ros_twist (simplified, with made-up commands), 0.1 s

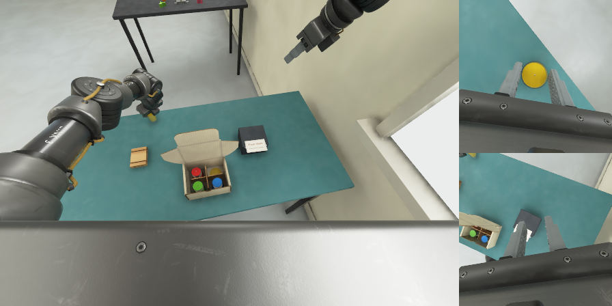R 611 -186 425, 36 35 -86, 71 -70 1, 30. L 730 408 63, 35 44 -83, 78 -63 0, 43. Base. Head 0 60. Camera 117 0 715, 50 0 -87, 0 -100 0

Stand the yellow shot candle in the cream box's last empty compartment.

right_twist: {linear: {x: 0.000, y: 0.000, z: 0.000}, angular: {x: 0.00, y: 0.00, z: 0.00}}
right_gripper: {position: 0.030}
left_twist: {linear: {x: 0.002, y: -0.001, z: 0.107}, angular: {x: 0.00, y: 0.00, z: 0.00}}
left_gripper: {position: 0.034}
cmd_vel: {linear: {x: 0.000, y: 0.000}, angular: {z: 0.00}}
head: {pan: 0.00, tilt: 0.00}
